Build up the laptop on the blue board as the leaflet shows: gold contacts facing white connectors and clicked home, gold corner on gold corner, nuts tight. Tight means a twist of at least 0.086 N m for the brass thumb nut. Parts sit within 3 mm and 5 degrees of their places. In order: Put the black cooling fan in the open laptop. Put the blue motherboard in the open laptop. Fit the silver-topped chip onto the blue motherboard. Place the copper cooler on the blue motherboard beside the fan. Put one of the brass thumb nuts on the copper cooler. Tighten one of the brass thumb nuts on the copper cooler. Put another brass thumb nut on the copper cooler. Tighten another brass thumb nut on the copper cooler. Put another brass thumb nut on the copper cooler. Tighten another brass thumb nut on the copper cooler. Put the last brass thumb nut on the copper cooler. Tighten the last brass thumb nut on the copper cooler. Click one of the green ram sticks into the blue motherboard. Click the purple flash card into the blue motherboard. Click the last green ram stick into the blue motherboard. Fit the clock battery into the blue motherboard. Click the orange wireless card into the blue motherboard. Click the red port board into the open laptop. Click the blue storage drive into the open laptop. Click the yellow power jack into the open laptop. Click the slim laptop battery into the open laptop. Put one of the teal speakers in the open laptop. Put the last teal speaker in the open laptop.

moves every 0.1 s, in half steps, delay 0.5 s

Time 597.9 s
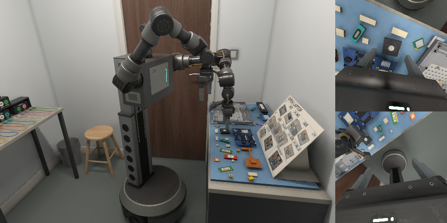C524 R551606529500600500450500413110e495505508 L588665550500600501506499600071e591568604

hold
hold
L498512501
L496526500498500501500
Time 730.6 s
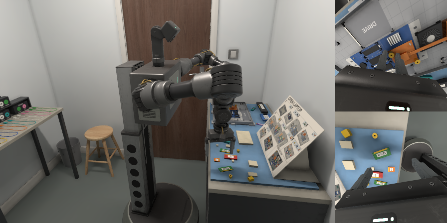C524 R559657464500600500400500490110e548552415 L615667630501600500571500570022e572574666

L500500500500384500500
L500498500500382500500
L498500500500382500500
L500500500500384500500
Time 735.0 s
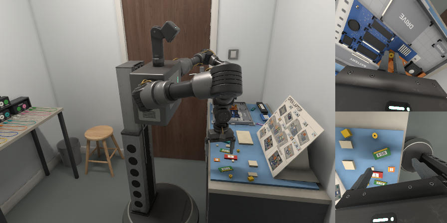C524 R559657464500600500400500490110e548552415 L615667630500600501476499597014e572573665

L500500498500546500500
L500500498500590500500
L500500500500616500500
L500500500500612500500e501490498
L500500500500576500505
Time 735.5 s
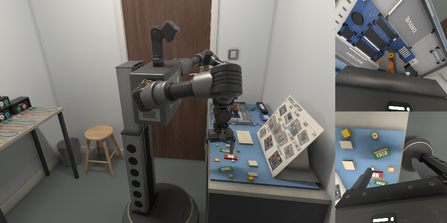C524 R559657464500600500400500490110e548552415 L615667630500600501457500590014e572574665

hold
hold
hold
hold
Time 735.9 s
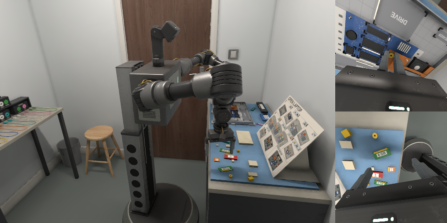C524 R559657464500600500400500490110e548552415 L615667630500600501504499600014e572574665

hold
L500500498500544500500
L500500498500580500500
L500500498498568500500
L500498498498530500500
hold
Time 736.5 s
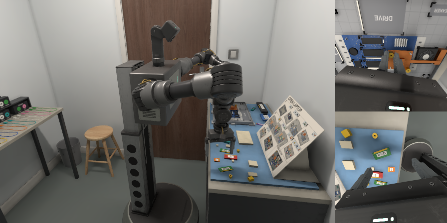C524 R559657464500600500400500490110e548551415 L615667630501600501537499593015e572572665

hold
L500498500500502500517
hold
hold
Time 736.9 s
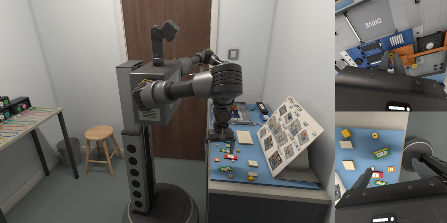C524 R559657464500600500400500490110e548551415 L615667630500600500569500573014e572572665

hold
L500500500
L500498500500498500500
L500494498
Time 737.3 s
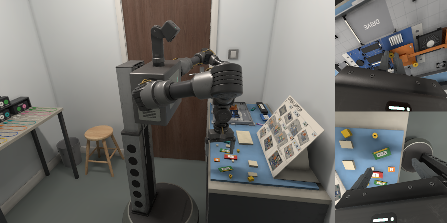C524 R559657464500600500400500490110e548551415 L615667630500600500570500572024e572572665

L498484490500498500500
L494478477
L492480449
L487488423500498500500e533482465
L484496399
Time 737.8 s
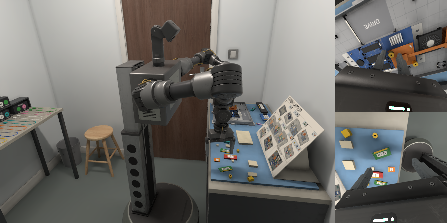C524 R559657464500600500400500490110e548551415 L615667630500600500569500572031e572572665

L483500387
L481500379
L479502380500498502500
L481500379e562488407
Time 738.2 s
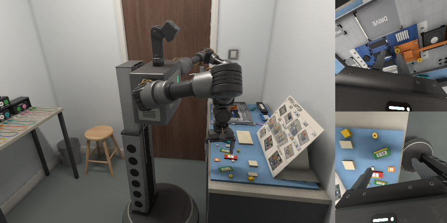C524 R559657464500600500400500490110e548552415 L614663621501600500569500573031e575570662

L481502379498498500500e556488402
L481502379
L480502381500498500500
L481500379
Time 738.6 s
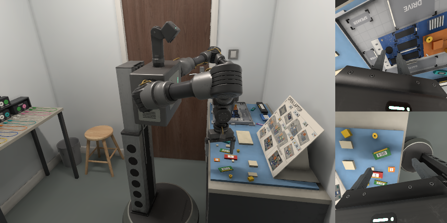C524 R559657464500600500400500490110e548552415 L610663601501600500568499573031e584568652

L479500380500498500500
L481500381
L481500381498498500500e517498385
L481500381
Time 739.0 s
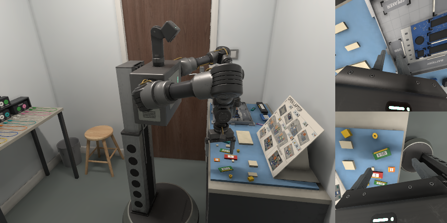C524 R559657464500600500400500490110e548552415 L606664574500600500567500574031e598566627

L481500381
L479500380500498500500
L480502381
L481502381
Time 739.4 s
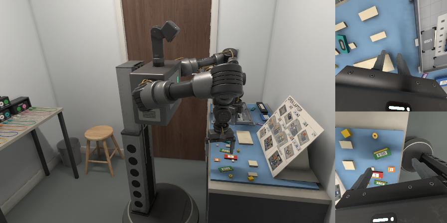C524 R559657464500600500400500490110e548552415 L602664553500600501566499575031e603567610

L482502383498498499500
L480502385
L483502395500498500500
L486506415
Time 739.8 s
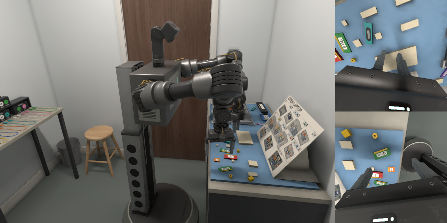C524 R559657464500600500400500490110e548552415 L598664526500600501565500576031e603568580

L491508438
L496512466
L499510488
hold
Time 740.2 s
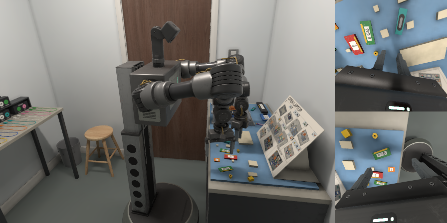C524 R559657464500600500400500490110e548552415 L595665506500600500564500577031e600570564

hold
hold
L500500500
hold
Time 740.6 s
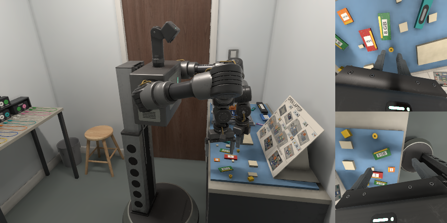C524 R559657464500600500400500490110e548552415 L593667495500600501564500577031e594573551

hold
L499518502e499508496
L499534502e501518498
L498538500e501520498
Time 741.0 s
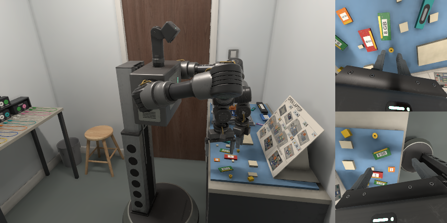C524 R559657464500600500400500490110e548552415 L593667495500600500564500577031e594573551

L498530500498500499500
L498518500
L500508500
hold
L500502500
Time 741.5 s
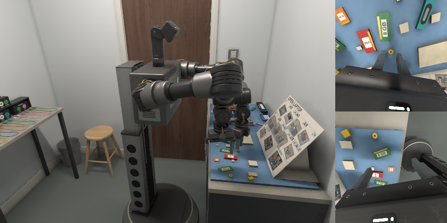C524 R559657464500600500400500490110e548552415 L593671495500600500564500577031e594576550

hold
hold
hold
L500498500500500500481
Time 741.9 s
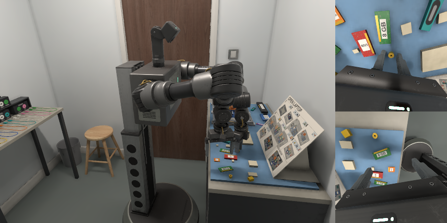C524 R559657464500600500400500490110e548552415 L593674495500600499564500577031e594578550

hold
hold
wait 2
L500500500500500500497
hold
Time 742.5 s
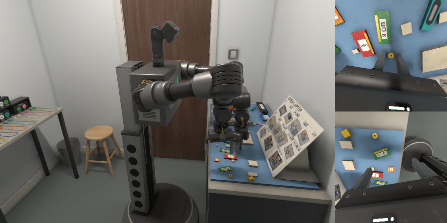C524 R559657464500600500400500490110e548552415 L593675495500600499564500577022e594578550

hold
L500496500
L500490500
L500476500
L500460502500498500500
L503446512500488500500
L506442525500476500500
L514454548500454500500e519464551
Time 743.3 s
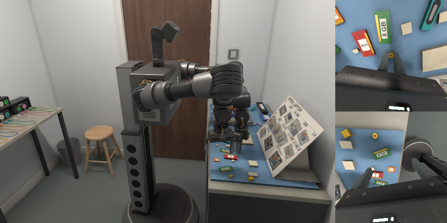C524 R559657464500600500400500490110e548552415 L593674495500600499564500577014e594577550

L518474568500438500500e521468563
L522490583500424500500e527486578
L521496587500420502500e526502582
L523498587500418502500e519490580
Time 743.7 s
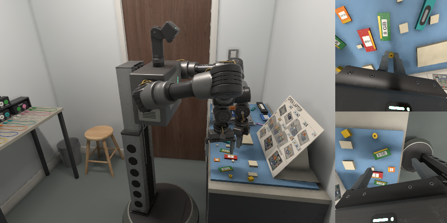C524 R559657464500600500400500490110e548552415 L594664497501600499558500582014e596571554

L524500589500418500500e516488583
L523498587500418500500e514494583
L522500589500416500500e512508585
L524500589500416502500e508510583
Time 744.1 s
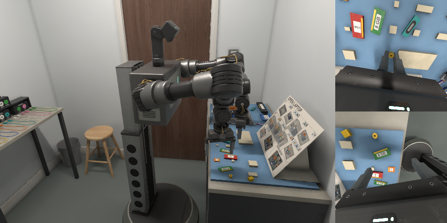C524 R559657464500600500400500490110e548552415 L597661510501600499521500598014e599567564

L524500589500416502500e502504586
L523498587500418500500e496488577
L524498589502418500500e493484580
L523496587502418500500e491492580
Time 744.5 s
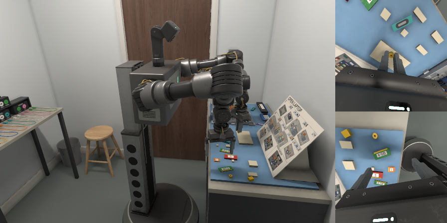C524 R559657464500600500400500490110e548551415 L602661529501600500458501591014e604567585

L524500589500418500500e489508581
L523500587500418500500e485508584
L524500589500418500500e482508578
L521500587500418502500
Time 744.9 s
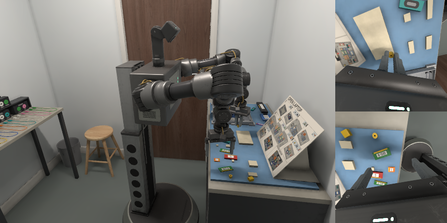C524 R559657464500600500400500490110e548552415 L606661545501600500420501560014e604566598

L523498587500418500500
L523498587502418500500
L524498589502418500500
L523500587500418500500e469492561
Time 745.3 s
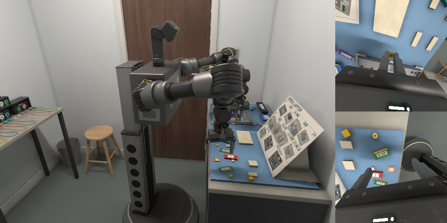C524 R559657464500600500400500490110e548552415 L612661564500600500400500500014e601567618

L523500587500418500500e469486557
L523498587500418500500e467492557
L521498587500418500500e468504553
L523500587502418500500
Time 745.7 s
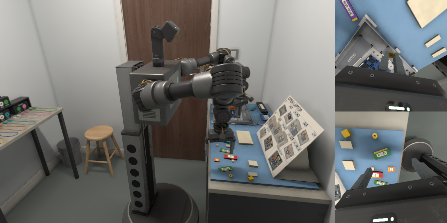C524 R559657464500600500400500490110e548552415 L616660580500600501412500452014e597568630

L525498587502418500500
L523498587500418500500
L522498583500422500500
L520500575500430500500
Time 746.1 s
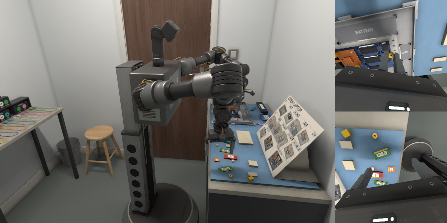C524 R559657464500600500400500490110e548552415 L621660599499600500458500409014e589568645

L517502564502440500500
L511508547502456500500
L507514529501472498500
L503516514500486498500
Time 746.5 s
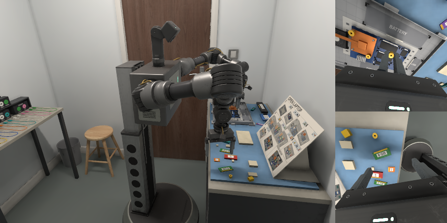C524 R559657464500600500400500490110e548552415 L626660617499600500514500401014e583571653

L501512504
L500506500
hold
hold
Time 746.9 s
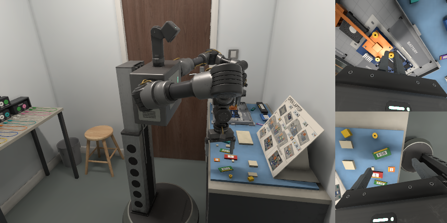C524 R559657464500600500400500490110e548552415 L629661627499600500545501411014e581573657

hold
hold
L500508498e501496498
L500518498
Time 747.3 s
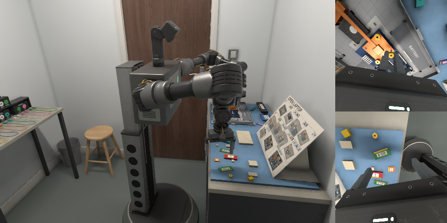C524 R559657464500600500400500490110e548552415 L629663627500600500547500412014e580574657

L500520498
L500514500
L500508500
L500504500
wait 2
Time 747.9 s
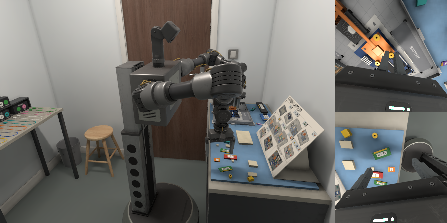C524 R559657464500600500400500490110e548552415 L629665627499600500547500412014e581574657

hold
hold
hold
L500504500500546500496
L500504500500590500500
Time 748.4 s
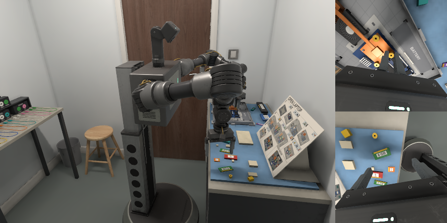C524 R559657464500600500400500490110e548552415 L629667627500600500547500412014e581575656

L500504500500618500500e503488495
L500504500500620500500
L500504500500622500500
L500504500500622500500
L500504500500620500500
L500504500500620500500
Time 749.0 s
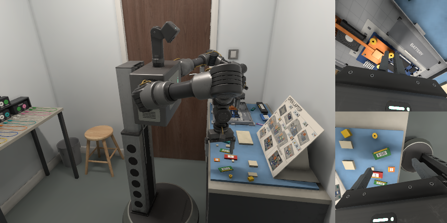C524 R558657464500600500400500490110e548552415 L629667627500600500511500401014e581574656

L500504500500620500500
L500504498500622500500e499504502
L500504498500622500500
L500504498500620500500
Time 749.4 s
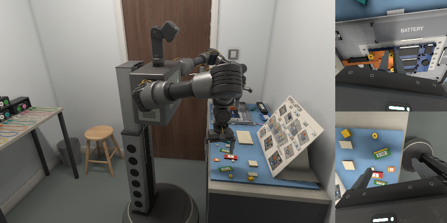C524 R559657464500600500400500490110e548552415 L629667627500600500435500424014e581572656

L500504498500620500500e497504505
L500504498500620500500
L500504498500620500500
L500504498500622500500e499504502
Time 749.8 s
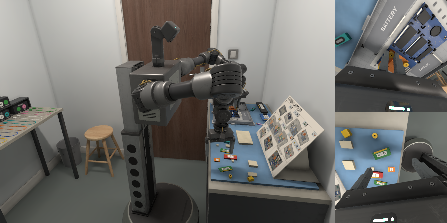C524 R559657464500600500400500490110e548552415 L629667627500600500401500486014e581571655

L500504498500620500500
L500504498500622500500
L498504499500620500500e499504502
L498504499500616500500
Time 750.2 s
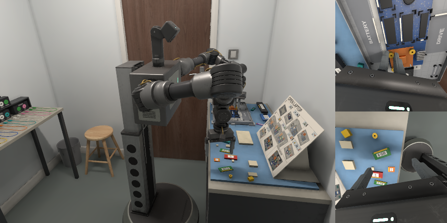C524 R559657464500600500400500490110e548552415 L629667627500600501421500562014e581572656

L498504499498590500500
L498504499498562500500
L498504499500546500500
L498504499500542502500
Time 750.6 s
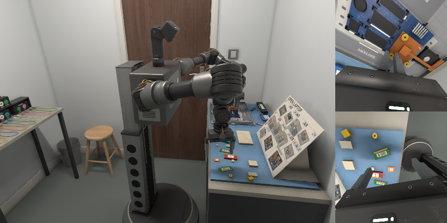C524 R559657464500600500400500490110e548552415 L629667627501600500491500600014e581572656

L500504498500540502500
L500504498499546502500e499506502
L498504499498570500500
L498504499500598500500
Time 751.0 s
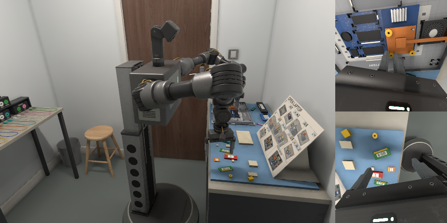C524 R559657464500600500400500490110e548552415 L629667627501600499554500584014e581572656

L498504500500616500500e503504497
L498504500500620500500
L498502500500622500500
L498502500500614500500
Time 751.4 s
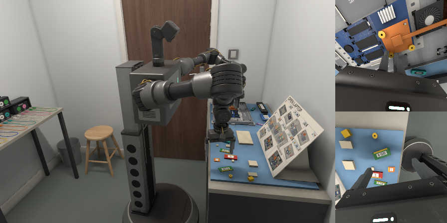C524 R559657464500600500400500490110e548552415 L629667627500600499577500564014e581572656

L500502500500576502500
hold
hold
hold
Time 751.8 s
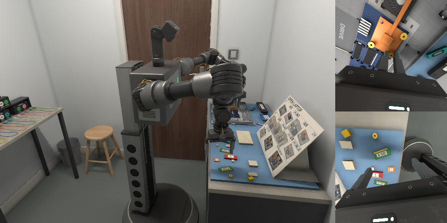C524 R559657464500600500400500490110e548551415 L629667627500600499600500503014e581572656

L500502500500454500510
L500502500500410500508
L500502500500382500500
L500498500500380500500
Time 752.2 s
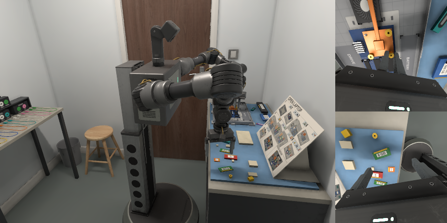C524 R559657464500600500400500490110e548551415 L629667627499600500587500451014e582571655

L500496500500378500500
L498496500500380500500e495504505
L500500500500380500500
L500498498500380500500
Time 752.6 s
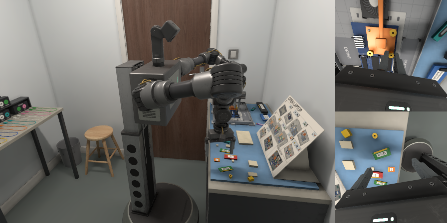C524 R559657464500600500400500490110e548551415 L629667627500600499599500487024e581573656

L500500500500380500500
L500500500500380500500
L500500500500380500500
L500500500500380500500e501502498
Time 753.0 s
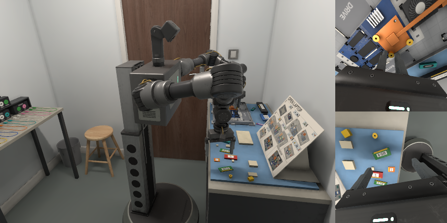C524 R559657464500600500400500490110e548552415 L629667627500600499583500556022e581575657

L500500500500380500500e503492495
L500498500500378500500
L498500500500380500500
L498500500500382500500e501494498
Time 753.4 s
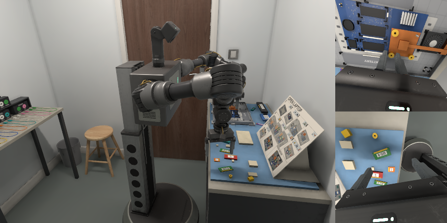C524 R559657464500600500400500490110e548552415 L629667627501600499505501600022e580578658

L498500500500380500500
L500498500500380500500
L500500500500378502500e503500497
L500500500500380502500e505492495
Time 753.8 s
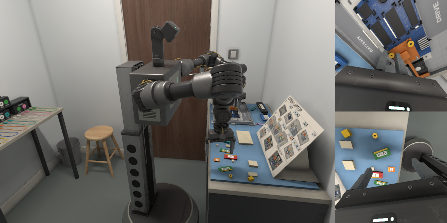C524 R559657464500600500400500490110e548552415 L629667627501600500437501578022e580577657

L500500500500380500500
L500500498500380500500e501502498
L500500500500380500500e501496498
L500498500500380500500
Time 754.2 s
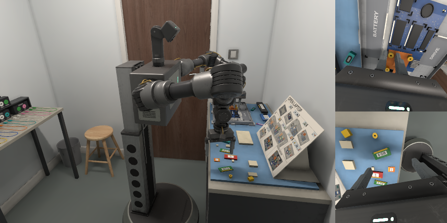C524 R559657464500600500400500490110e548552415 L629667627501600501400501497022e581577657

L498500500500380500500
L500500498500378500500e499508502
L500500500500380500500
L500498500500388500500
